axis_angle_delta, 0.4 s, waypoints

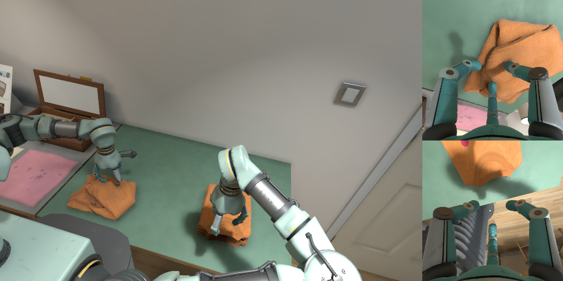R 344 -355 185, 0 0 -100, -71 -70 0, 55, tips 0 -36 147, 31 18 147, -31 18 147. L 479 107 56, 0 0 -100, -50 -87 0, 47, tips 0 31 147, 27 -16 147, -27 -16 147. Base. Camera -70 -363 819, 76 13 -63, 25 -96 10

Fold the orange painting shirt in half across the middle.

right position: 0.0 0.0 0.0; gripper: 5.5; thumb: 0.0 0.0 0.0; index: 0.0 0.0 0.0; middle: 0.1 0.0 0.0
left position: 0.1 -0.1 -2.2; rotation: -0.42 -0.41 -0.81 0.2; gripper: 4.7; thumb: 0.0 0.0 0.0; index: 0.0 0.0 0.0; middle: 0.0 0.0 0.0
base: 0.0 0.0 0.0
